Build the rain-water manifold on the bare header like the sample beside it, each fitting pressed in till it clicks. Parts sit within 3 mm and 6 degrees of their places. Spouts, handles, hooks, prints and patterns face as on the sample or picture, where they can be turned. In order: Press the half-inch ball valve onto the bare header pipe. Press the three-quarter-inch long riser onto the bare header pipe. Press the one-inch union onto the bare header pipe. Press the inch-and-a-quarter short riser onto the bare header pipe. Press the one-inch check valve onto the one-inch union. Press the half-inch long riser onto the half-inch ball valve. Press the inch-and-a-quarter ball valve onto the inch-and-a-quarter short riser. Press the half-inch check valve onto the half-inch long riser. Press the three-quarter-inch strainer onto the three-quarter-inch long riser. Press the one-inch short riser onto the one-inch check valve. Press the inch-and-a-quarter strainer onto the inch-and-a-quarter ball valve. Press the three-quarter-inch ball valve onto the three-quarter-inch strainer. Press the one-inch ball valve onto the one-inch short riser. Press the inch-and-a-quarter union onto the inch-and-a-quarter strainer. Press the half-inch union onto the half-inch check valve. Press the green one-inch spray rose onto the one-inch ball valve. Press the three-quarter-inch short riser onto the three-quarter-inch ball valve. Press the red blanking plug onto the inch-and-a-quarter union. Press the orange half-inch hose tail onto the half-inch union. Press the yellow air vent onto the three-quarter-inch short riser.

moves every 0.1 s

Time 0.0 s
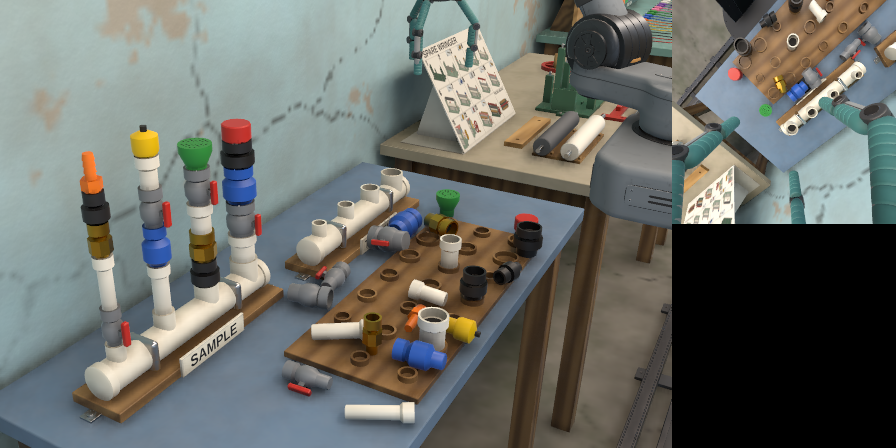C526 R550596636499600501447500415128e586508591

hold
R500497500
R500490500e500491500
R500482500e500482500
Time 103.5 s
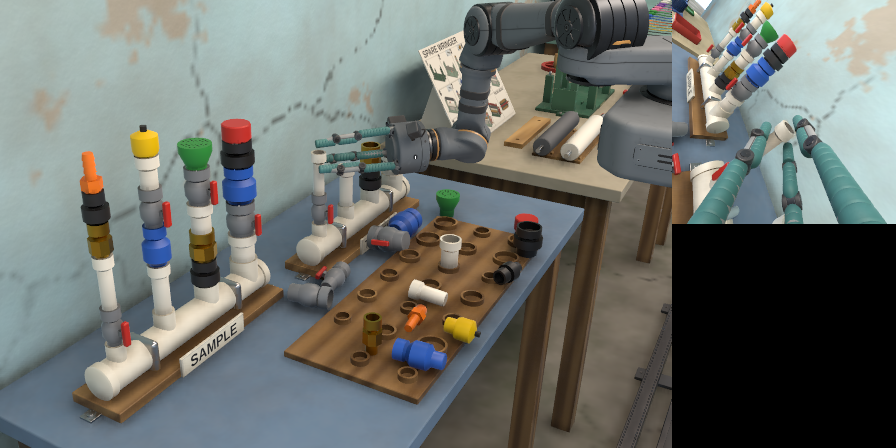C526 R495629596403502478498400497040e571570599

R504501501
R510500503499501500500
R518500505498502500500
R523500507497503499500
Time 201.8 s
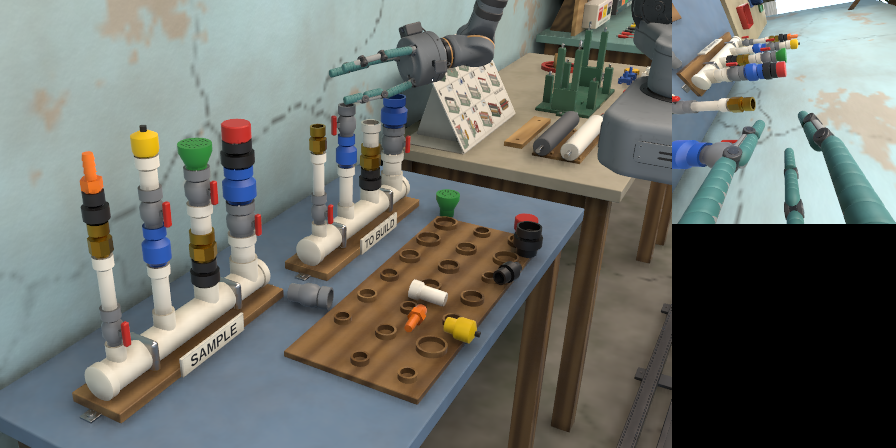C526 R505595611411512456520424438061e590534622

R499499501513489506500
R500499501510491504500
R500499500505496502500
R500500500
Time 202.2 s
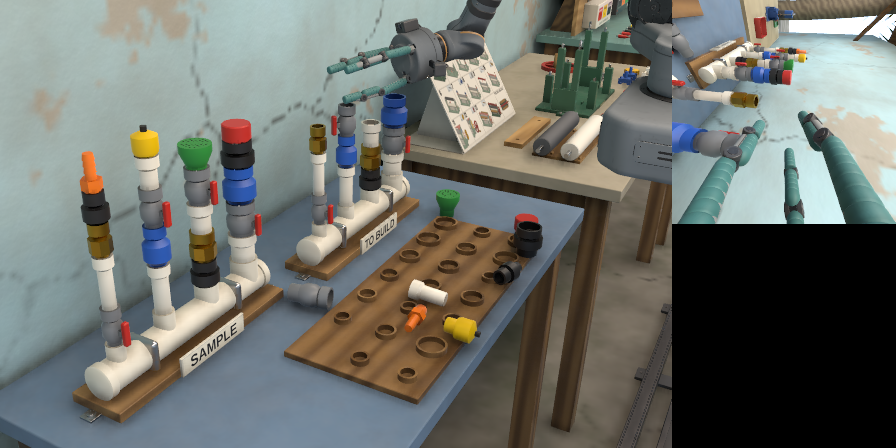C526 R505595611415514449530433432061e590537624

hold
hold
R500500500505495502500
R500499500511490504500
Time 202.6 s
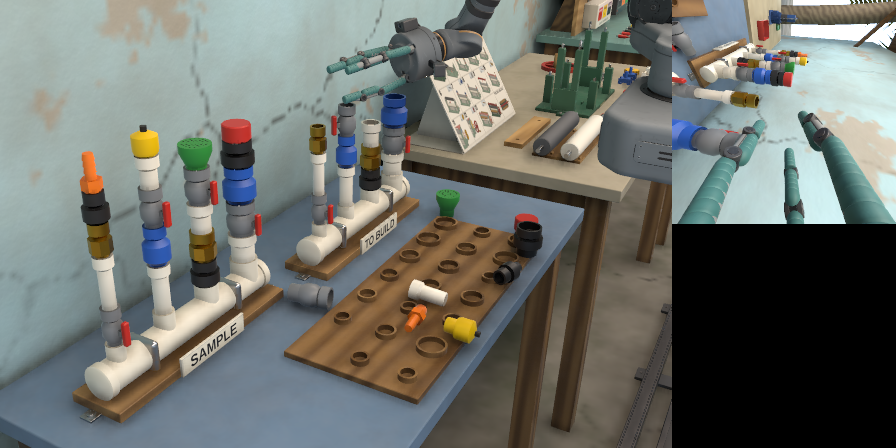C526 R505595611417515446535438430061e590537624

R500500501514489505500
R500500501515489505500
R500500500515489504500
R500500500515489504500
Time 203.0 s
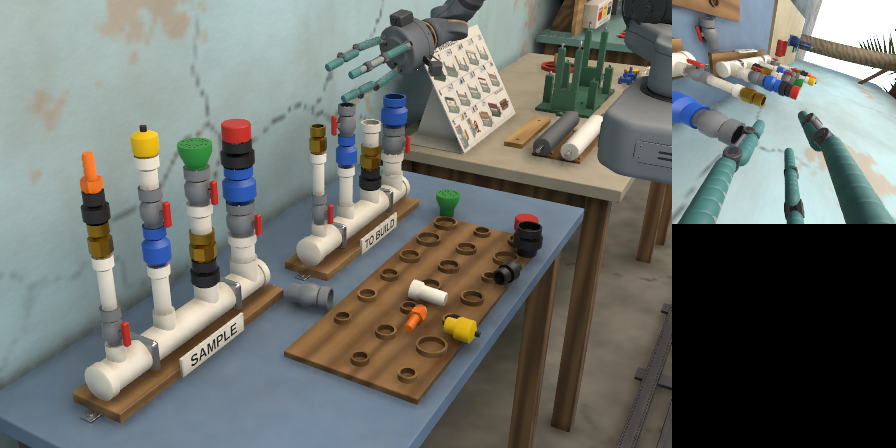C526 R505595612427524436551457425061e588538625

R500500501514490504500
R500500501514490504500
R500500501514490504500
R499500501514489504500
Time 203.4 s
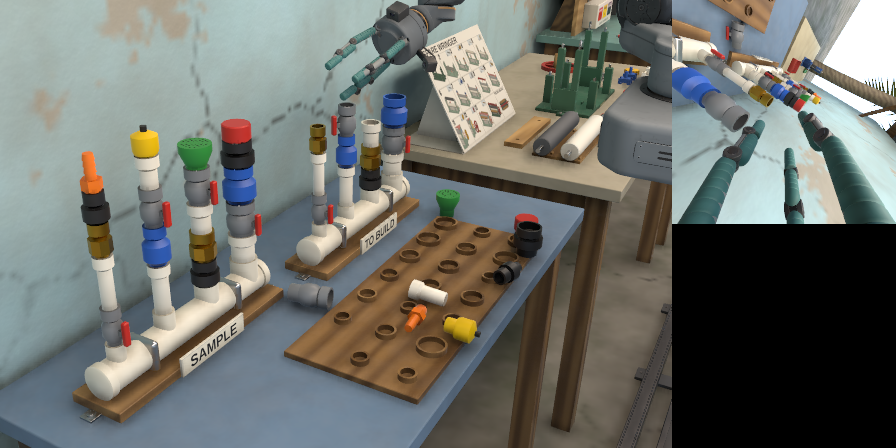C526 R506595612436534432564476427061e585538625

R500501501514489503500
R500501501515489503500
R500500501515489503500
R500500501515489502500
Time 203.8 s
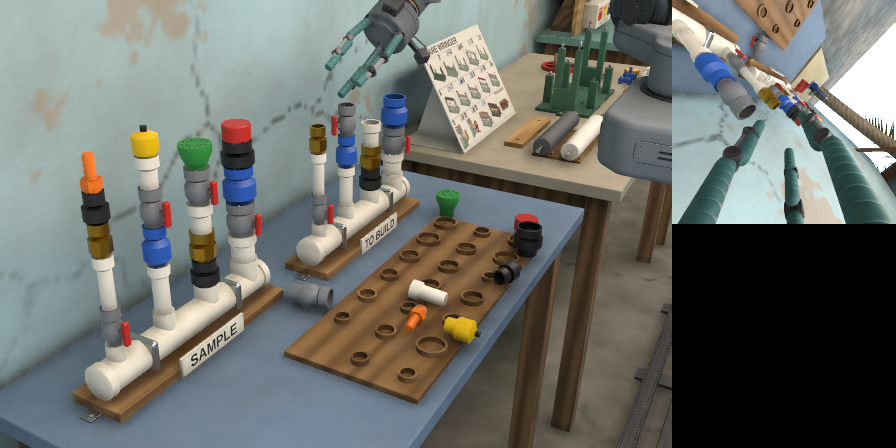C526 R506596613446548431577494436061e582537623

R500501501514489501500e492500494
R500502501514489501500
R500502501514489502500
R500500501514489502500
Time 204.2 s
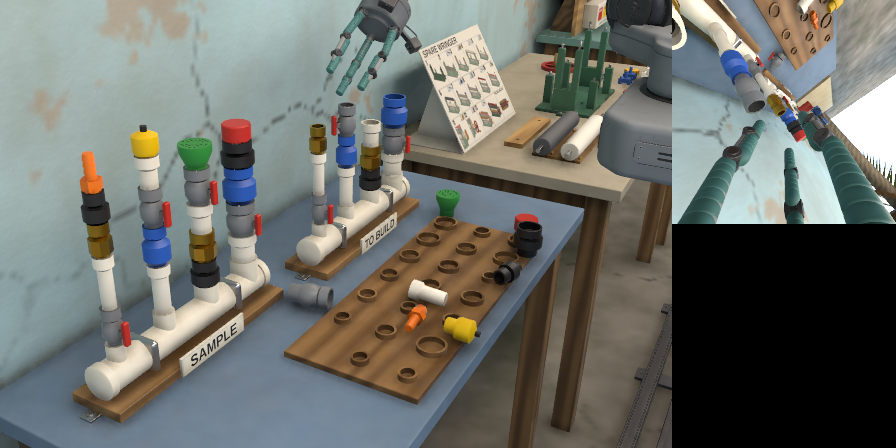C526 R506597613457562434586507450061e578536621

R500500501515488502500
R500501502515488501500
R500502501514488501500
R500501502514489500500
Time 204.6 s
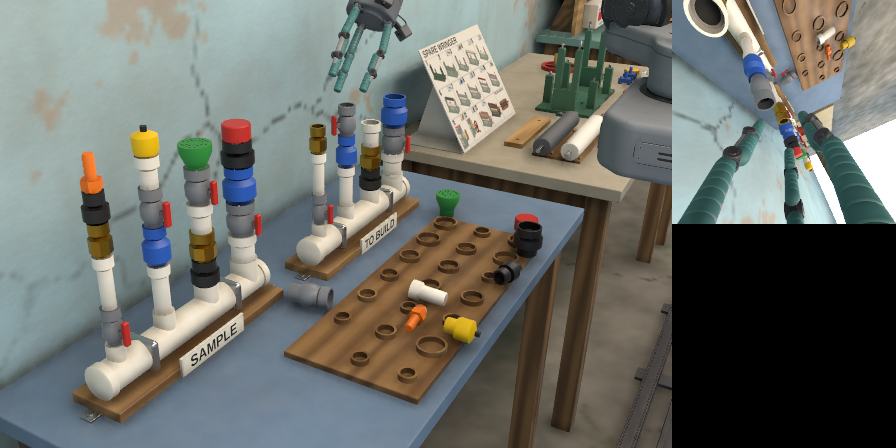C526 R506597614467575442594517469061e574534617

R500501502514488500500
R500501502514488500500
R500501502514488500500
R500501502514488499500
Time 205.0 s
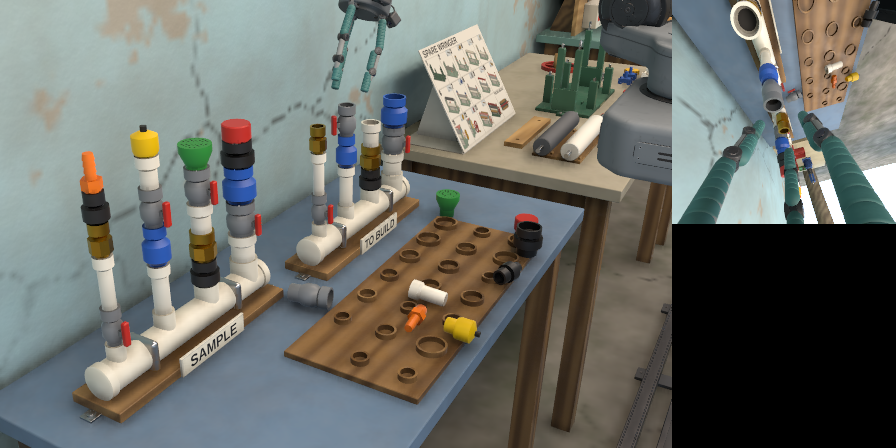C526 R506597615478586454597520491061e569532613

R500501503514488499500
R500501502514488499500e493500487
R500501502514487499500
R501501503513487498500
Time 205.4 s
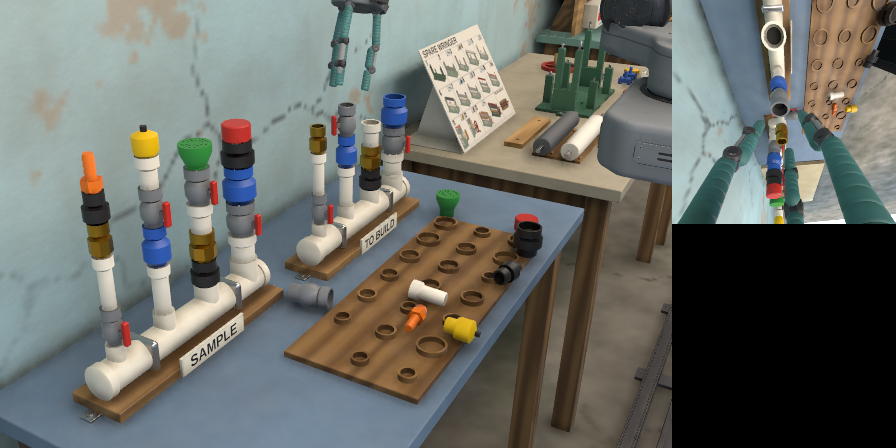C526 R507598616487595470597518514061e566531607

R500501503513487497500
R499501502513487497500
R500501502513487497500
R501501503513488497500
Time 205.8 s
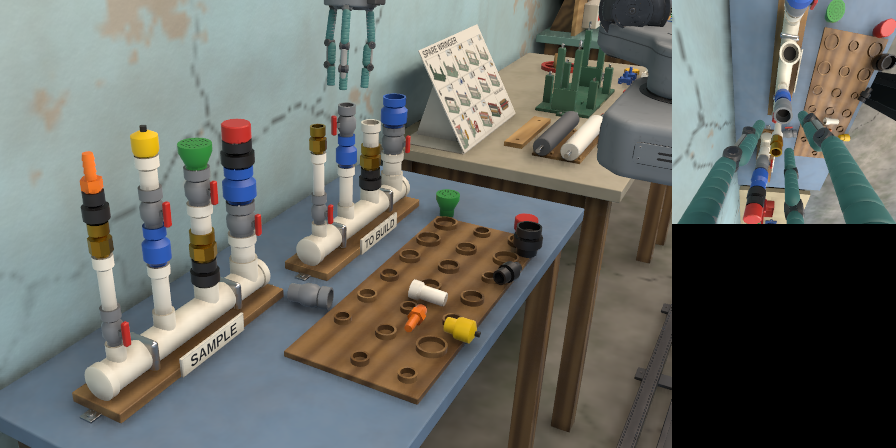C526 R507598617497599487593508535061e562531601

R501503503512489498500
R500505502510490498500
R500506501507494499500
R500506501504497499500
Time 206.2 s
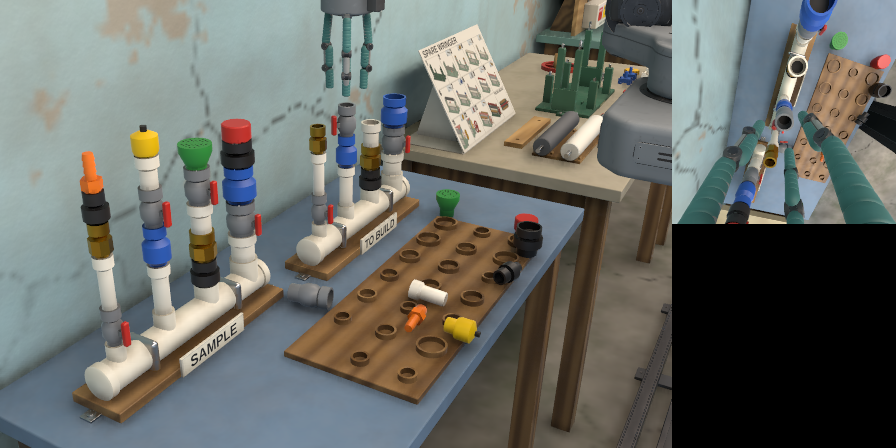C526 R507600618501600500588500547061e560532596

hold
hold
hold
hold
R500506500
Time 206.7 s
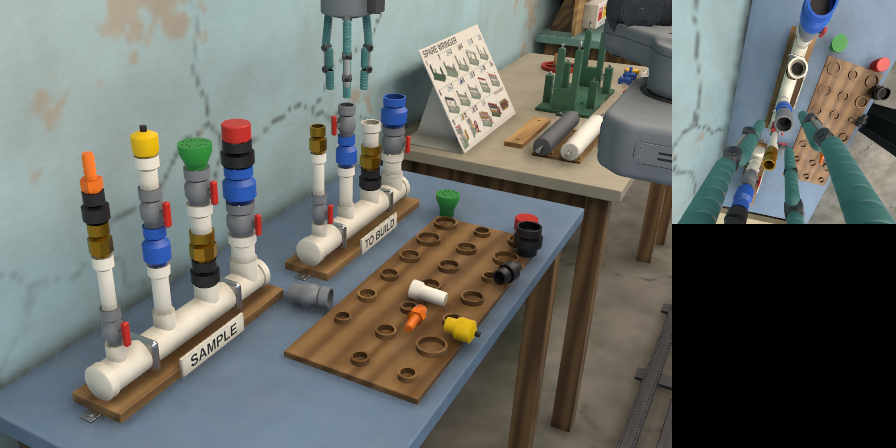C526 R507601618501600501588499547061e560532596

R500513500e501510501
R500522500e500518502
R500529501
R499530500
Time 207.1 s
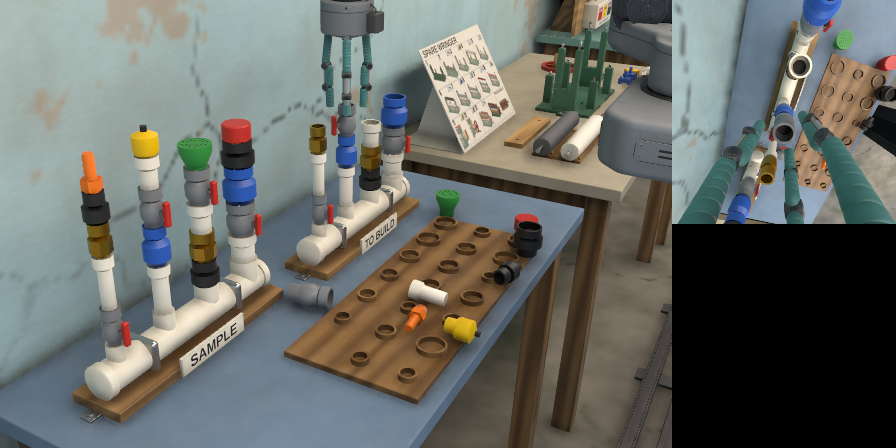C526 R507611619501600500588499547061e560539596

R500526500
R499516499
R500508500500500501460
R500503500500500501460
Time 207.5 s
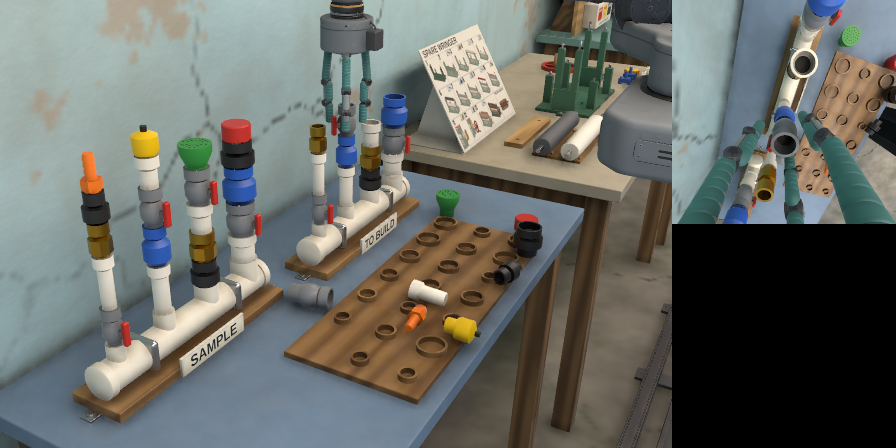C526 R507618618501600500588499547059e561543596

R500502500500500500460
R500501500500500500460
R500500500500500500460
R500500500500500500460
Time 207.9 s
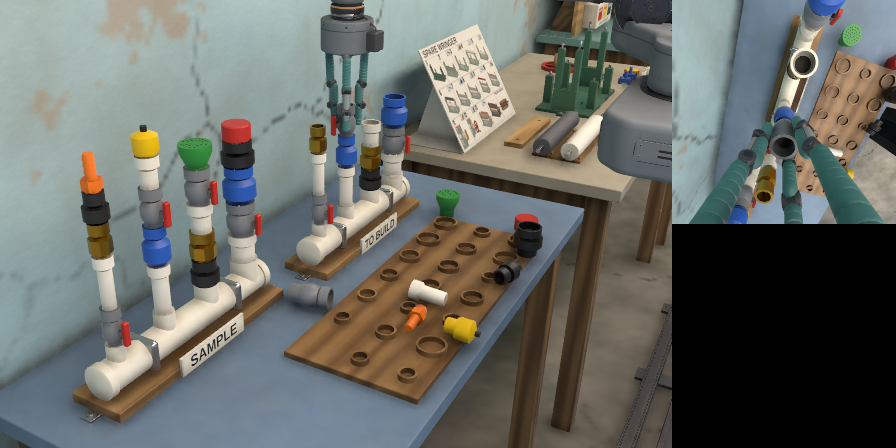C526 R507618618501600500588499547036e561543596

hold
hold
R500499500
R500494500
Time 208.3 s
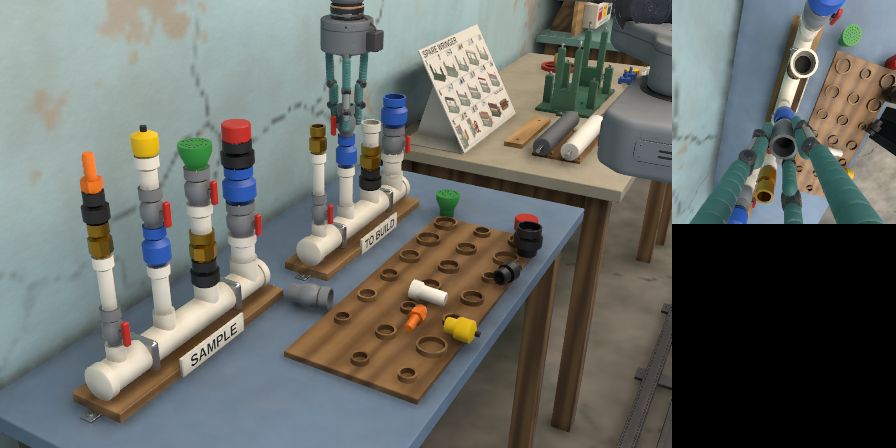C526 R507618618501600500588499547035e561543596

R500489500
R500486500
R500487500500496500500
R500492500500480500500
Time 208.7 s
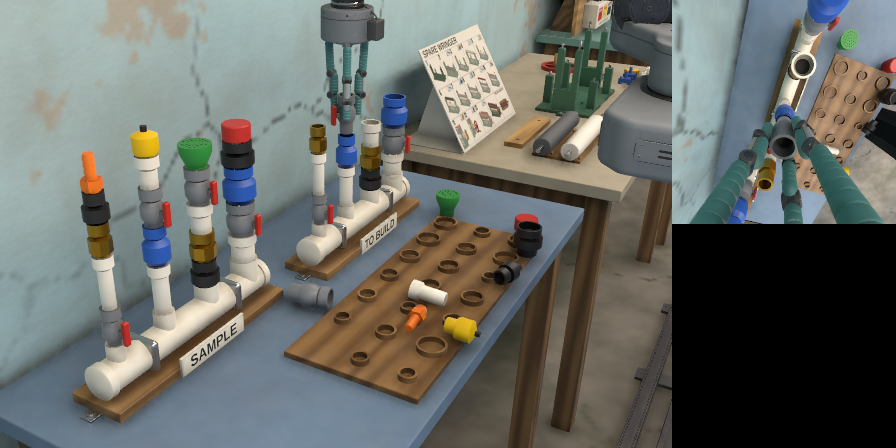C526 R507612618500600500585499552035e561540596

R500497500499463500500e498508502
R500500500499455500500
R500501500500455500500
R501500500500454500500
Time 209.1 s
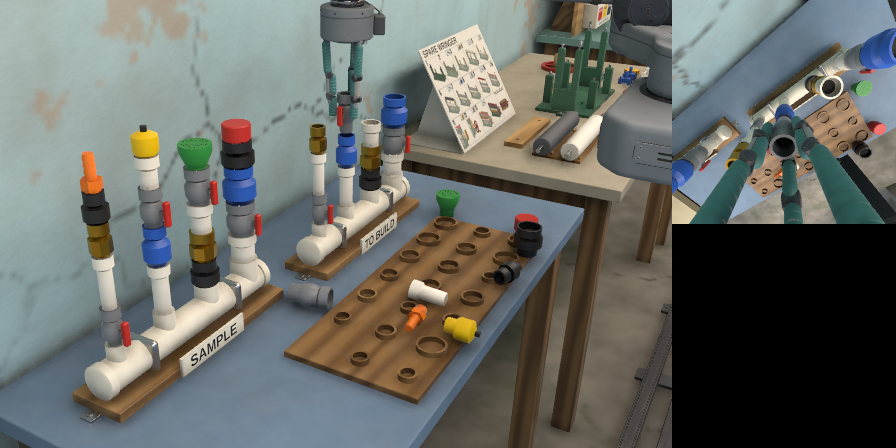C526 R506612618501600499535500594035e561543597

R501499500500454500500e498512501
R500500500500454500500e499507500
R500501500500454500500
R500500500500453500500e501498499
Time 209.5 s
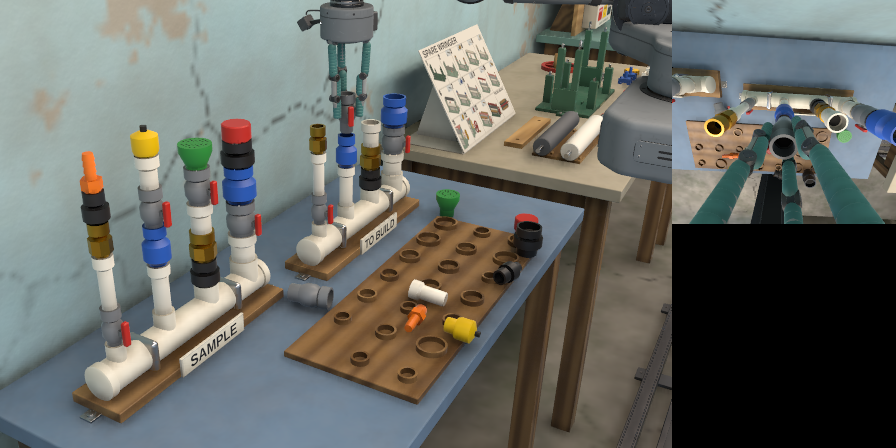C526 R507612618501600499467501594035e560546597

R500499500500454500500
R500499500500454500500e498499500
R499499500500457500500
R500500500500473500500
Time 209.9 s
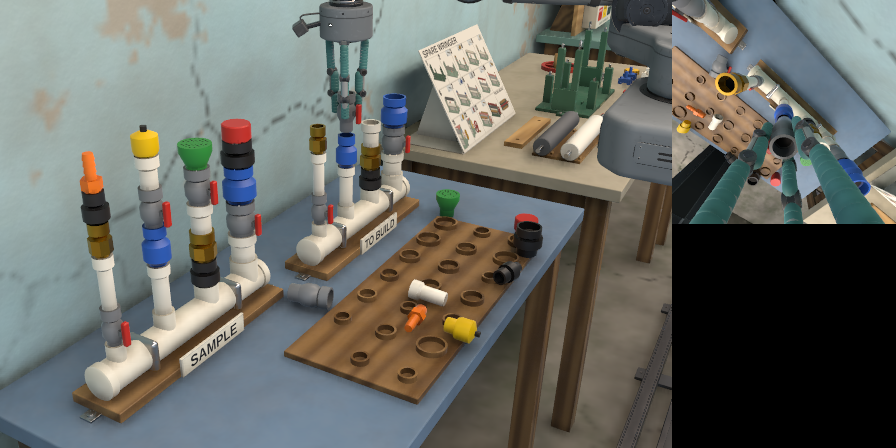C526 R506612618502600500417501556035e559546597

R500501500500490500500e500499500
hold
hold
R501502499499501500500
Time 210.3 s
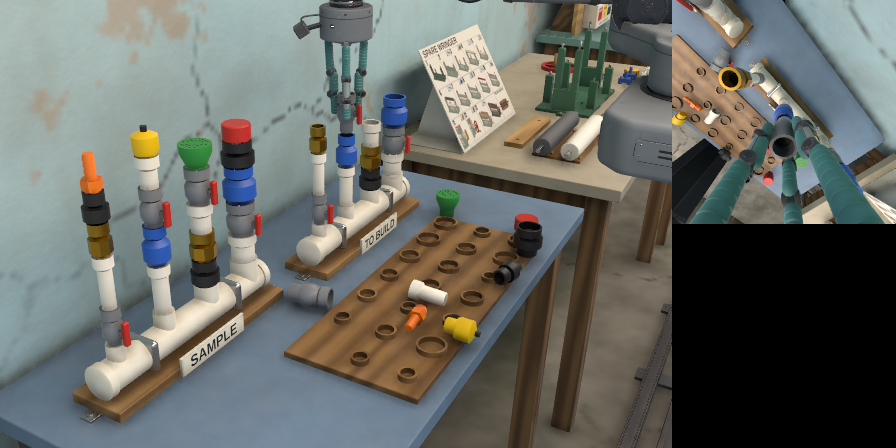C526 R507612618502600500415502552035e559546597

R501504500
R501508500
R500510501
R500512500
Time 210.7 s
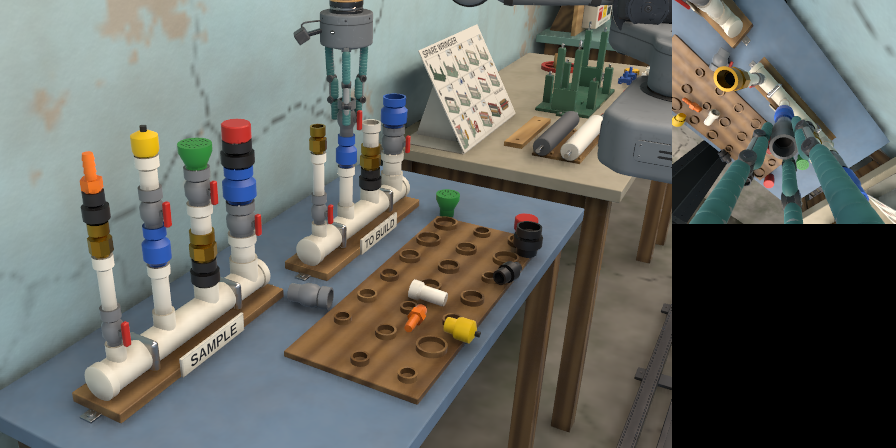C526 R507615618502600499415502553035e560548597

R500515500
R500518500
R500517500
R500516500e504504499
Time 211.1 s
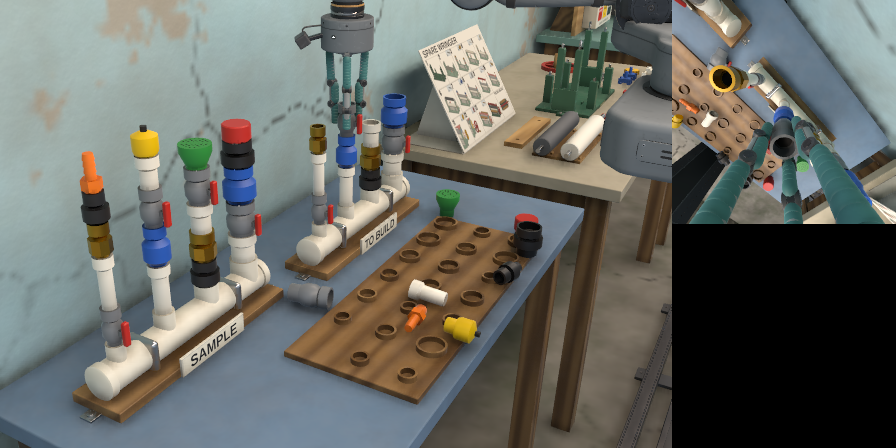C526 R507618618501600500415501553036e560549597

R500512500e504499499
R500504500e501497500
R500499500e500495500
R500498500e500496500
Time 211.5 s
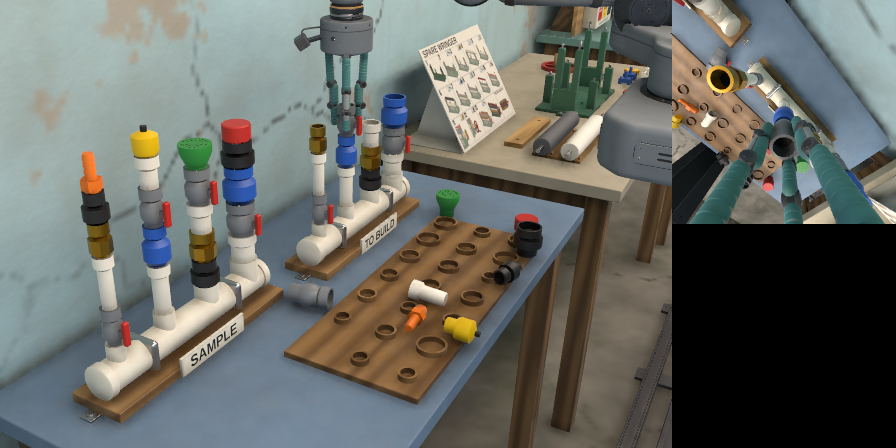C526 R507618618501600499415501553035e560547597

hold
hold
R501498500500500500513
hold
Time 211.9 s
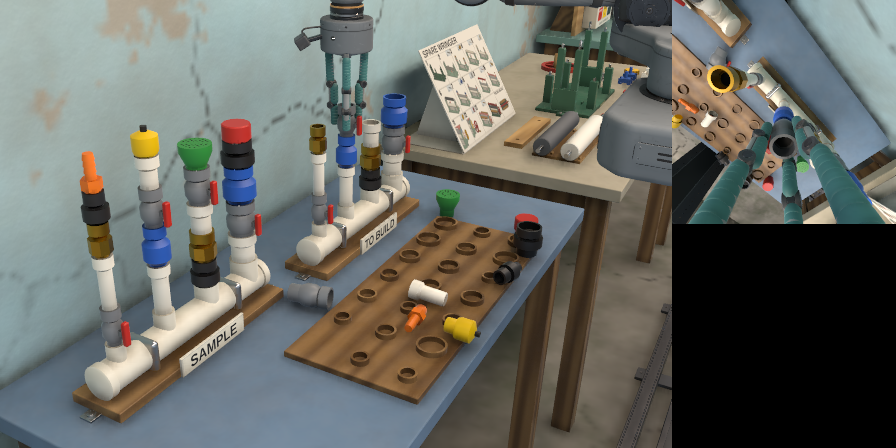C526 R507618618501600500415501553040e561547597

hold
hold
hold
hold
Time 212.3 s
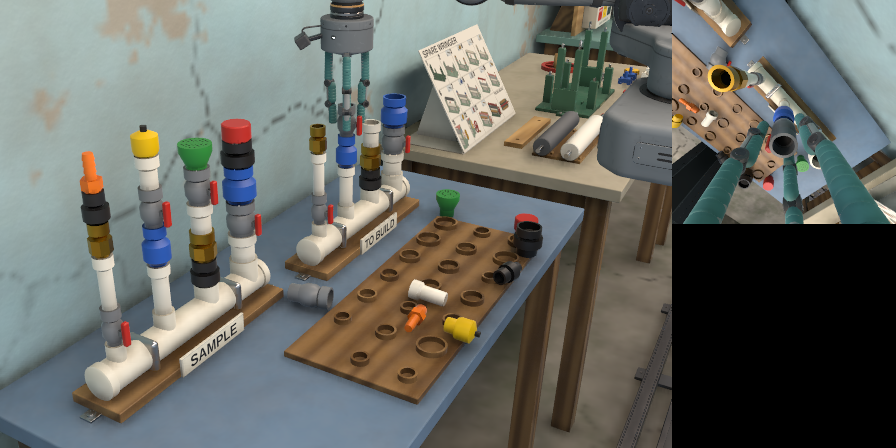C526 R507618618501600499415501553049e561547597

R500497499
R500492499
R500484500499501500500
R500475499
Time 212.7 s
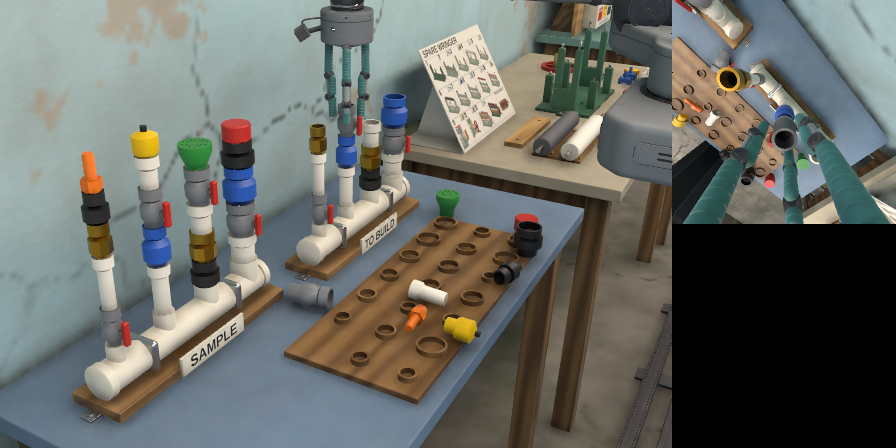C526 R507612618501600499416502554049e560544597

R502472497499504499500
R505476493498509498500
R507484489496513497500
R509492487495515496500
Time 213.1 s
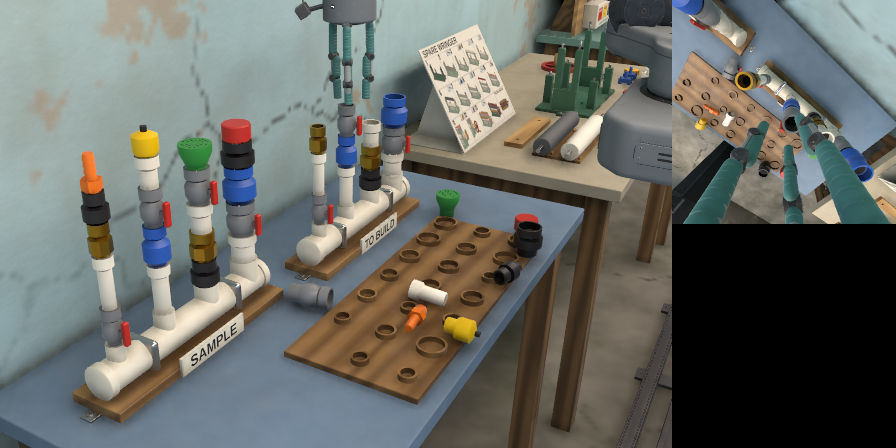C526 R509603615503600494424506565049e561536596

R509498485495517496500
R509500485495518496500
R508501484495518496500
R508502484495518496500e505498500
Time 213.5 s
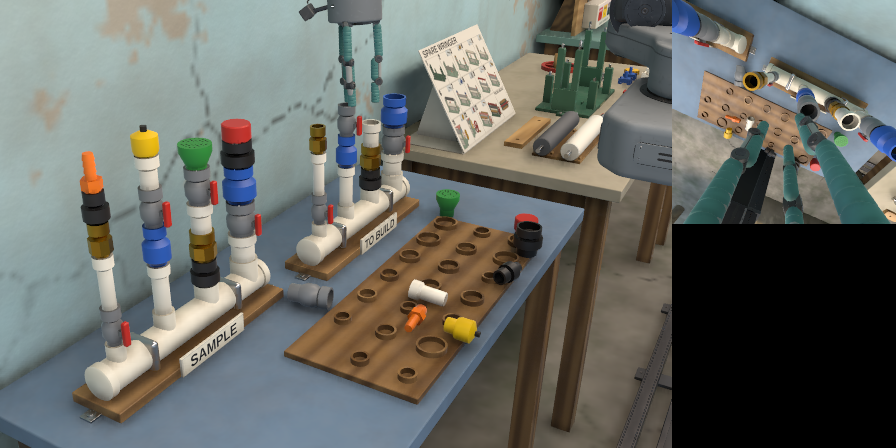C526 R512603608506599486445515582049e562532596

R507503483496518496500
R507503484496518496500
R506504483496518496518
R506506483497518496500
